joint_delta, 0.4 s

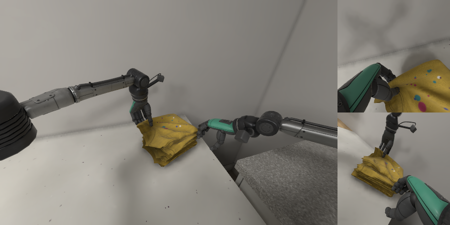R joints 101 71 -100 113 89 -30 7, 537 -167 903, 11 25 -96, 78 57 24, 50, tips 15 15 124, 21 79 125, 4 80 125, -12 81 121, -28 82 109. L joints 106 18 -96 61 85 -81 83, 643 67 918, -26 -34 -90, -73 -55 41, 8, tips 16 -35 125, 21 -58 126, 4 -59 125, -13 -53 122, -28 -55 109. Torso joints 202. Base. Head -2 22. Camera 172 -3 1271, 85 -3 -53, -3 -100 1

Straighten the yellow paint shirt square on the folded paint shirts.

R499494501496493504505499t500500500i500500500m500500500r500500500l500500500 L506507490528473511524498t499499500i500502499m500502500r500495500l500495500 B500500500
